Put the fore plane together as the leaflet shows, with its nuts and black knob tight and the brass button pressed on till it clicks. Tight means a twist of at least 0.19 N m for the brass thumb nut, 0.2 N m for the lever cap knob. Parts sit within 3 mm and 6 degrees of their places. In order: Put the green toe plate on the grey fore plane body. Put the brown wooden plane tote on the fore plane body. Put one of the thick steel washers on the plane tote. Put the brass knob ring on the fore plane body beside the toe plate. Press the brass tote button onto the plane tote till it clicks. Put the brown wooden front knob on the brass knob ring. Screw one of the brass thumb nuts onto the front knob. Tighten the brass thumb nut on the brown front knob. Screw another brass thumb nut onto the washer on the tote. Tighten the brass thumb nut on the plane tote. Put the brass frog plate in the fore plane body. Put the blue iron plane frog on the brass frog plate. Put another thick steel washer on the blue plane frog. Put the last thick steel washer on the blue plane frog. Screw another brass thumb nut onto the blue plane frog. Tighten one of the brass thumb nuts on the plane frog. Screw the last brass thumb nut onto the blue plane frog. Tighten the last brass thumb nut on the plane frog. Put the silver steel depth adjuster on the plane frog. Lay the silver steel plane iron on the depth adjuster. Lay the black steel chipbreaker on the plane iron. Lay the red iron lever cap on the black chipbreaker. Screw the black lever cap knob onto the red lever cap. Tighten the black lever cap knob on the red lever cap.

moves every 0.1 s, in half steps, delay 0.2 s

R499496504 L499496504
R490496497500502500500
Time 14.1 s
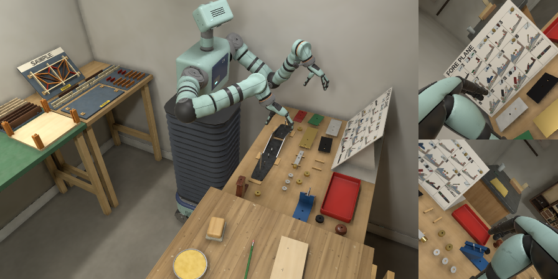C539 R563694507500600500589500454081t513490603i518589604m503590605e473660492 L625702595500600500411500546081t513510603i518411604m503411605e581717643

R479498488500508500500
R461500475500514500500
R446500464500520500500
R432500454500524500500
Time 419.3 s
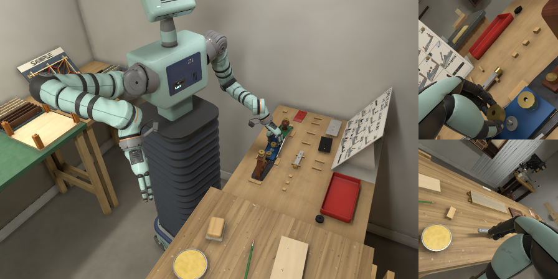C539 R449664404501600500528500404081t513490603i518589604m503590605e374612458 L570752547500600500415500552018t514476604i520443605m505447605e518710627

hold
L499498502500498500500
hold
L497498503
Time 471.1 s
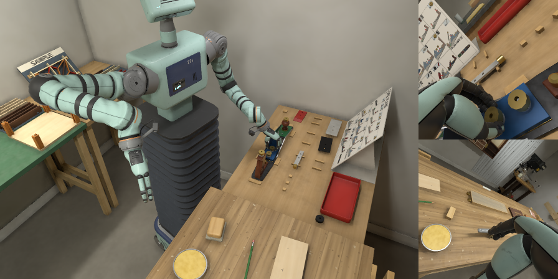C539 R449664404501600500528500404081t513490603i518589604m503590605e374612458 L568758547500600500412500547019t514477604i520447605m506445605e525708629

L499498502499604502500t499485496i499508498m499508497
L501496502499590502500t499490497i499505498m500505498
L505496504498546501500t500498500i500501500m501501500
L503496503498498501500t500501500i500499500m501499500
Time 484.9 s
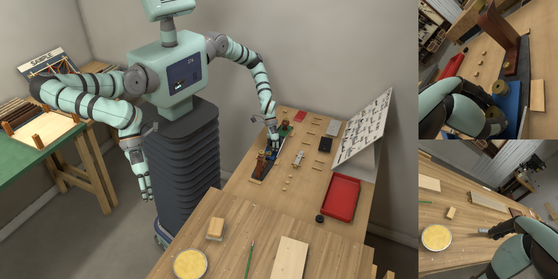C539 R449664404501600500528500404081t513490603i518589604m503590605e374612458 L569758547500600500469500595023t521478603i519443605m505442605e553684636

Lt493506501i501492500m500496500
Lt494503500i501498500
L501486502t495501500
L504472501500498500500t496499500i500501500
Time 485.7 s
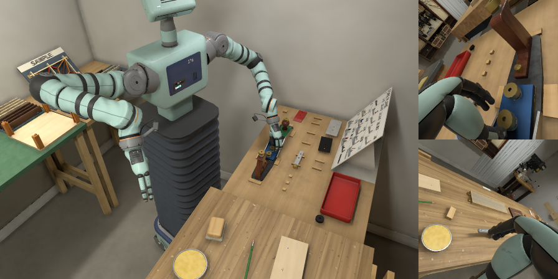C539 R449663404501600500528500404081t513490603i518589604m503590605e374612458 L576753543499600500452500588029t512480604i520438605m505439605e553685634

L574498450501442498500i500499501m500498501
L567500455501448498500i501497501m500496501
L554502463501456498500
L543506473501464498500
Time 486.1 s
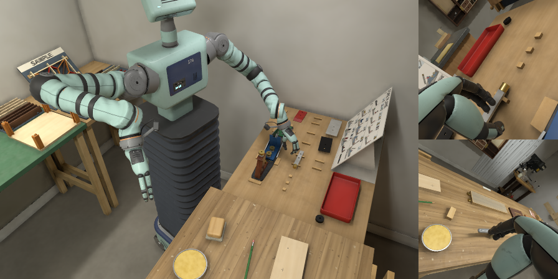C539 R449664404501600500528500404081t513490603i518589604m503590605e374612458 L592754533499600500421499561031t513482604i520438606m505439605e551696619

L528510483499476498500
L512512493499488498500
L504506499
hold
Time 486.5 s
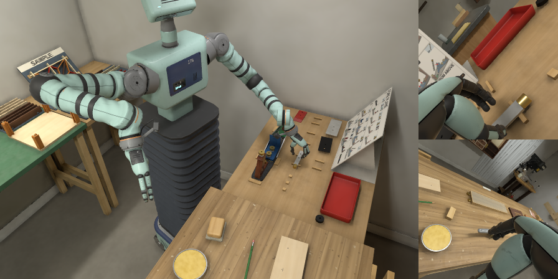C539 R449664404501600500528500404081t513490603i518589604m503590605e374612458 L597757530499600500413500548032t513483604i520438606m505438605e550700610

hold
L499514502
L498528499
L498528501
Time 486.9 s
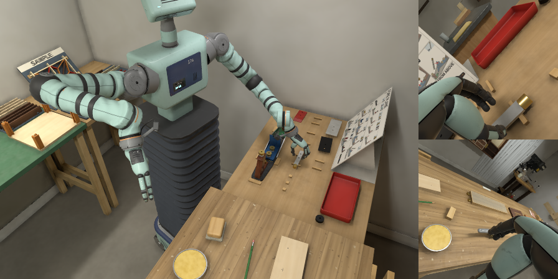C539 R449664404501600500528500404081t513490603i518589604m503590605e374612458 L597759529500600500413500549032t513483604i520438606m505438605e550700609

L499520504
L499512502
L499506502
hold
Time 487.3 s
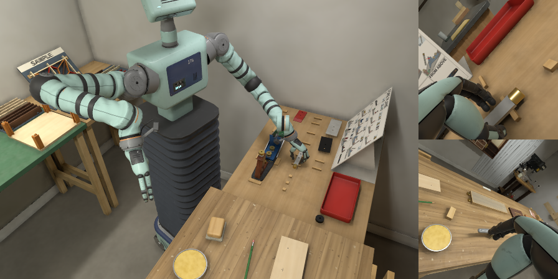C539 R449664404501600500528500404081t513490603i518589604m503590605e374612458 L597764529500600500413500549032t513483604i520438606m505438605e549701608

hold
hold
Lt500495500i500506499m500505500
hold
Li500506500
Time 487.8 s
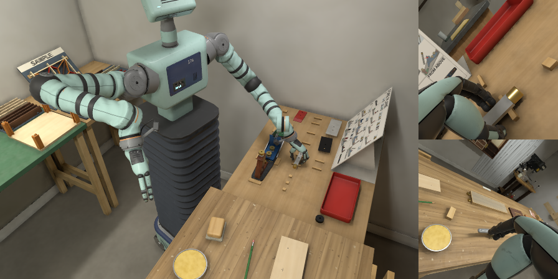C539 R449664404501600500528500404081t513490603i518589604m503590605e374612458 L597764529500600500413500549028t513481604i520441605m505440605e549702608

Lt500496500i500504500m500505500
Lt500497500i500504500m500505500
Lt500497500i500505500m500505500
Lt500497500i500499500m500505500
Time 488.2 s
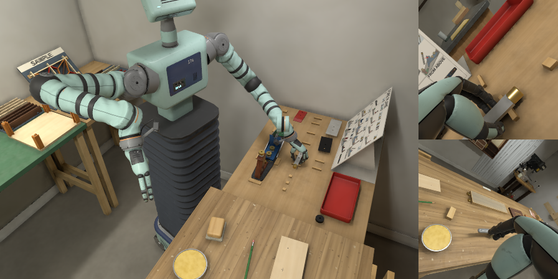C539 R449664404501600500528500404081t513490603i518589604m503590605e374612458 L597764529500600500413500549018t513477604i520446605m505446605e549701608

Li499501499m500501499
Lt501491498i499503499m500503498
Lt501485495i499507498m499506497
Lt501485495i499507498m499507497
Lt501485495i499508498m499508497
hold
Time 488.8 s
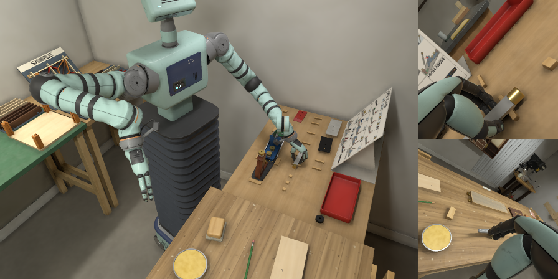C539 R449664404501600500528500404081t513490603i518589604m503590605e374612458 L597764529500600500413500549015t513475604i520447605m505447605e549702608

hold
Lm500508497
hold
L499498504
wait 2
L501488504
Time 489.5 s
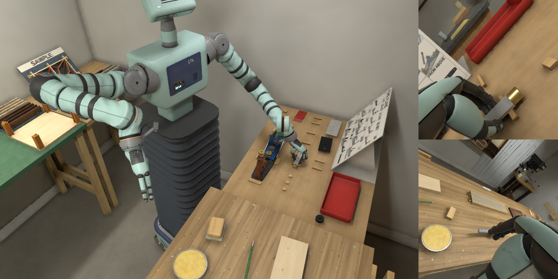C539 R449664404501600500528500404081t513490603i518589604m503590605e374612458 L597764529500600500413500549015t513475604i520448605m505447605e548702608

L499478504
L499476502
L499482502
L500488500
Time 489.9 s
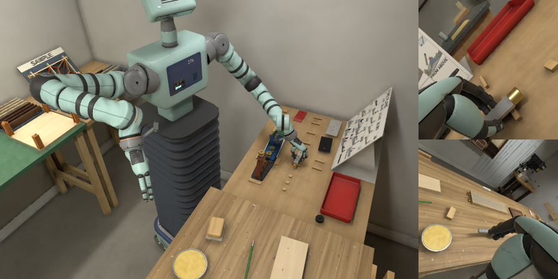C539 R449664404501600500528500404081t513490603i518589604m503590605e374612458 L597761530500600500413500549015t513475604i520448605m505447605e549701609

hold
hold
hold
hold
